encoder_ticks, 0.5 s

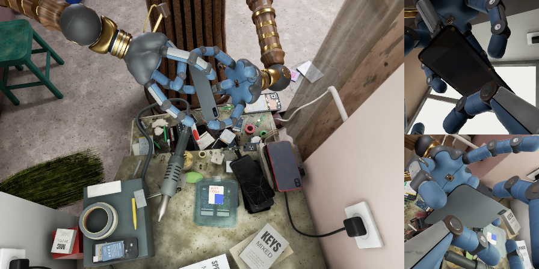R joints 66 57 -110 115 81 -31 64, 604 -2 1138, 27 84 -48, 93 -35 -10, 50, tips 0 35 123, 55 0 179, 1 104 181, -55 0 179. L joints 82 -2 -79 80 120 -77 -82, 620 14 1125, 35 -82 46, -27 -56 -79, 86, tips 0 -33 120, 88 0 179, 0 -138 161, -87 0 179. Torso joints 586. Camera 1002 -25 1721, -40 3 -92, 10 99 -1
2796,2700,798,3362,2964,1696,2771,50,0,35,123,55,0,179,1,104,181,-55,0,179,2982,2026,1148,2953,3408,1171,1115,86,0,-33,120,88,0,179,0,-138,161,-87,0,179,586

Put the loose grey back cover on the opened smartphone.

2793,2697,799,3359,2957,1697,2776,50,0,35,123,49,0,180,1,105,181,-50,0,180,2982,2025,1148,2953,3409,1171,1115,85,0,-33,119,78,0,180,0,-139,161,-77,0,180,586
